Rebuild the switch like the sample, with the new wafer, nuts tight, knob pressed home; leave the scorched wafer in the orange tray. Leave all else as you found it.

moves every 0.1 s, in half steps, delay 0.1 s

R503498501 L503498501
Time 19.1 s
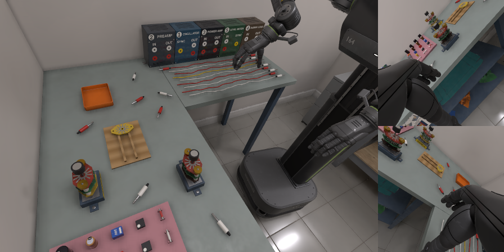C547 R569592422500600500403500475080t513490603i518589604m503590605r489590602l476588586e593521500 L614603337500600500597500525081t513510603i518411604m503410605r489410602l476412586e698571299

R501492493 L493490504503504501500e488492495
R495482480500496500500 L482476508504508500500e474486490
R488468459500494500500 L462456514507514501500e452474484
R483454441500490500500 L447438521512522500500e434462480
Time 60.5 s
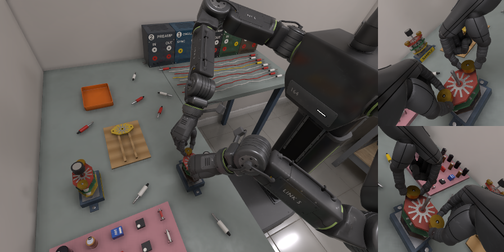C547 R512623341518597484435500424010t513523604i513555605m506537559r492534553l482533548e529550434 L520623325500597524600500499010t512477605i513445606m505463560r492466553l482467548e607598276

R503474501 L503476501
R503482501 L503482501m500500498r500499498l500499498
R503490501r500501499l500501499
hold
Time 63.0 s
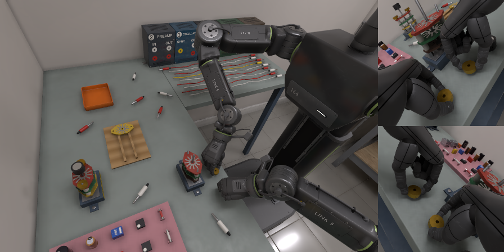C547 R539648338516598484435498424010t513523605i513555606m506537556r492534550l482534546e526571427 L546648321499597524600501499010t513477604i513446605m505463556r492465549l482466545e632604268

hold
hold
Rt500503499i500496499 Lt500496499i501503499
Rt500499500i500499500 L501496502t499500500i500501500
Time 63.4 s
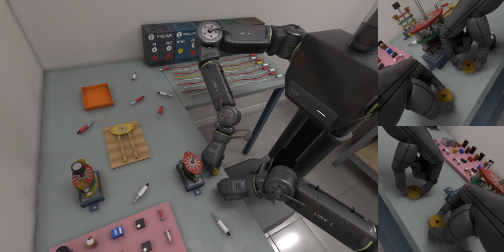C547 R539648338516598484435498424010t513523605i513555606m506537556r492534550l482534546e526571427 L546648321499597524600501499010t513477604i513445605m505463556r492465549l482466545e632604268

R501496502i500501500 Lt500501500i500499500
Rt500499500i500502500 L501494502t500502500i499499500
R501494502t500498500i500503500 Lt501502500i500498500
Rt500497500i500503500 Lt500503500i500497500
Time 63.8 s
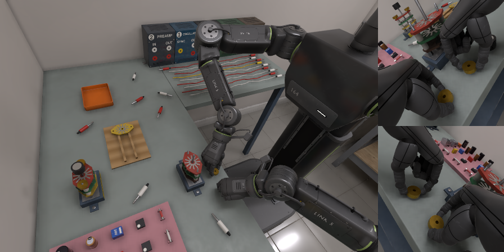C547 R539648338516598484435498424013t513521605i513557606m506537556r492534550l482534546e526571427 L546648321499597524600501499013t513479604i512444606m505463556r492465549l482466545e632604268

R503494501t500493500i500508500m500500502r500500502l500500501 L503496501t500507500i500492500m500500502r500500502l500500501
R503492501m500500504r500500503 L503492501l500501503
R503478501i500505499m500500505r500500504l500500501 L503478501m500500505l500501503
R501458502r500499502l500500501 L501460502m500500505r500500502l500501503
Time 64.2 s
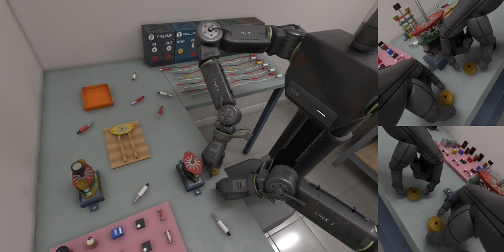C547 R539647338516598484435498424023t513515605i513564606m506537559r492534553l482534546e526570427 L546647321499597524600501499023t513485604i512436606m505464558r492465551l482467547e632604267

R501426502m500500502r500500502l500500501 L501430502l501501502
R501398502l500500501e505420513 L501406497r500500502l501500501
R497382502r500500501l501499503e510406513 L502396487l500500501
R493384499e514406513 L501398474r500500501
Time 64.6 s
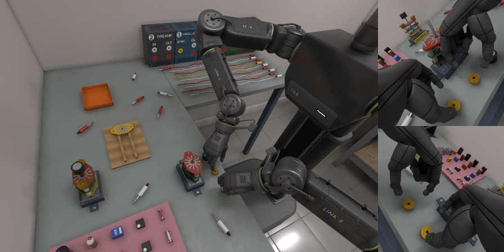C547 R539634338516597484435498424024t513514605i513565605m506537562r492534555l482534548e527562428 L546635321499597524600502499024t513486604i512436606m505464562r492465553l482467549e631600266

R485404497m500500501e515424510 L499406453l500500501
R477426497501502502500 L496414436499500498500r500501501
R469448494505512504500 L494420421
R465460495511524508500 L495426418
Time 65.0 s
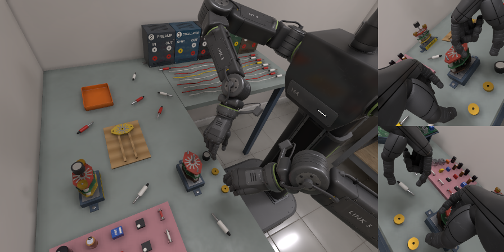C547 R536618337515598484434498425024t513514605i513565605m506537562r492534555l482533550e529548431 L546619312499597524600501499024t513486604i512435606m505464562r492465554l482467550e632591262

R457472492515534510500 L497438426501500497500r500501501
R451476491518538511500 L498452444
R441484489518540511500 L500472468
R437488490518540511500e511482441
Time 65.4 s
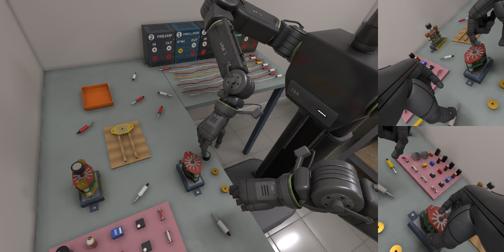C547 R528613335507599491421500439024t513514605i513565605m506537563r492534555l482533550e531543426 L545609300500597525600500499024t513486604i512435606m505464562r492466555l482467550e635585260

R440492490515536510500e511486443
R450494494512530509500
R469496497508520507500
hold
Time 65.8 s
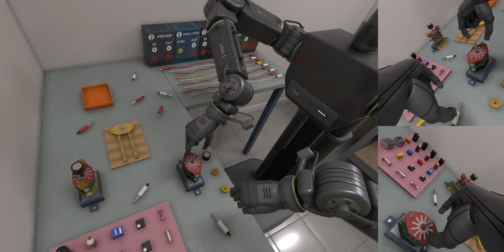C547 R518612334501600499410500456024t513514605i513565605m506537563r492534555l482533550e533540417 L545609299500597524600500499024t513486604i512435606m505464562r492466555l482467550e636584260

R497498502
hold
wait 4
R500500504 L500500504
hold
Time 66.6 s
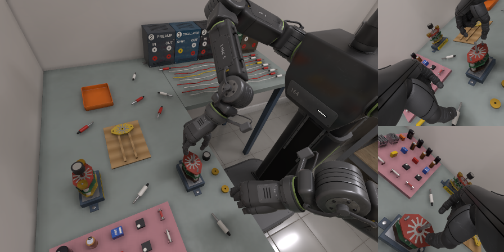C547 R516612333500600500409500458024t513514605i513565605m506537563r492534555l482533550e533540415 L545609299500597524600500499024t513486604i512435606m505464562r492466555l482467550e636584260

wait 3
Rt500499500i500501501
Rt500494500i501507501m499501509r500499504l500499501
Rt500486501i502515501m498512529r499501522l501497511
Rt500480499i504518499m498531539r497523542l499507531
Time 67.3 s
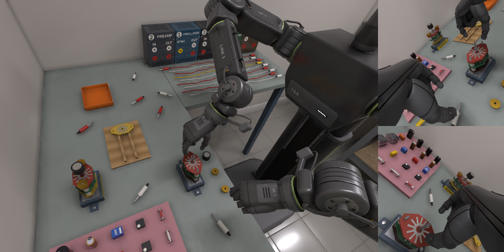C547 R516612334500600500409500458027t513512605i513567606m505536565r492533556l482533550e533540415 L545609299500597524600500499024t513486604i512435606m505464562r492466555l482467550e636584260

Rt500482498i504517498m499548531r497547542l496535539
Rm500537514r499554523l493557523
Rm500522502r500532505l494547504
Rm500511500r501516498l499523495
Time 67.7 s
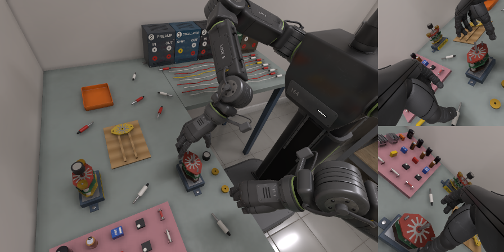C547 R516612334500600500409500458079t513491604i517588604m503579606r489574604l478563592e533540415 L545609299500597524600500499024t513486604i512435606m505464562r492466555l482467550e636584260

Rt500499500r500506499l500507497
Rm500503500
hold
R501512502t500505501i500492501m500495499r500496500l500497502
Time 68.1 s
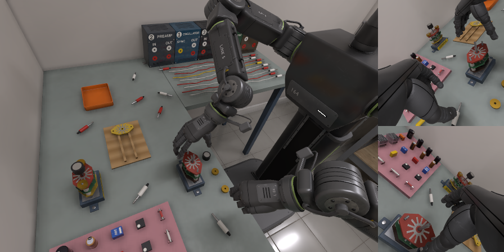C547 R516612334500600500409500458080t513489603i517589604m503589606r490590602l476587586e533540415 L545609299500597524600500499024t513486604i512435606m505464562r492466555l482467550e636584260

R501534502m500495500
R501556502t500506501i500493501m500495500r500496500l500497502
R501568502t500506500i500497500m500495500r500496500l500496502
R503564501t500502500i500499500m500499500r500495500e493534483
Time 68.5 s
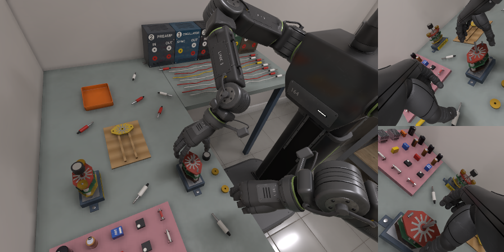C547 R516618333500600500409500458074t513495604i517581605m503584605r490585602l476584588e532543414 L545609299500597524600500499024t513486604i512435606m505464562r492466555l482467550e636584260

R504550503t500506501i500496500m500499500
R504534503500500500500t500501500i501500500m500498500r500499500
R502516503m500497500r500499500
Ri500501500
